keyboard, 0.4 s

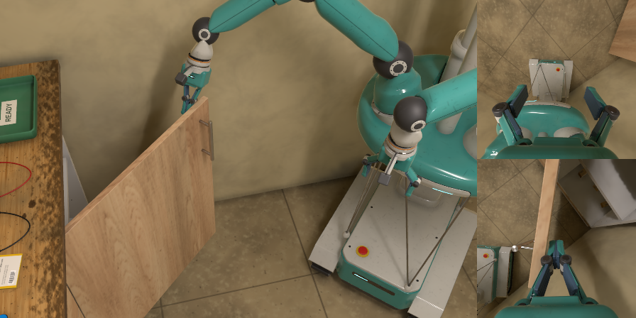R -143 1071 1064, -26 90 -34, -91 -11 40, 0. L 354 1005 755, 0 100 0, -85 0 53, 96. Camera 1917, 0 77 64, 100 0 0

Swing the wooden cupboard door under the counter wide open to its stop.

R> d63 s46 k1 q1 l1
